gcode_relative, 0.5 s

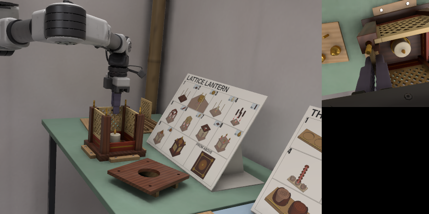R 613 -71 128, -1 0 -100, 2 -100 0, 5. Base. Camera 160 -1197 420, 48 85 -22, 88 -47 9

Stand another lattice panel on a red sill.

G91 G1 X0.0 Y0.0 Z0.0 A0.0 B0.0 C0.0 S21.8
